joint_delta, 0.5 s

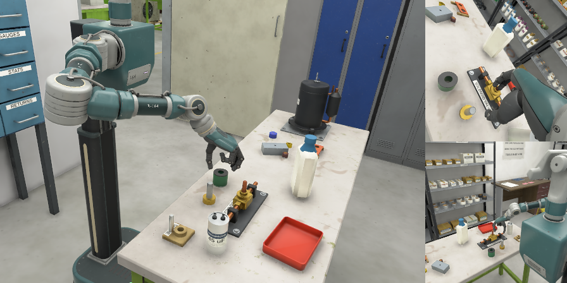R joints 84 59 -98 116 60 -48 38, 515 -125 984, -1 1 -100, 86 51 0, 56, tips 15 11 125, 24 82 126, 6 82 126, -10 40 66, -21 39 60. Torso joints 765. Base. Camera 854 -996 1525, -36 82 -44, 90 43 7

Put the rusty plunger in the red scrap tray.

R495410515435396377757501t500500500i500500500m500500500r500500500l500500500 B500500500
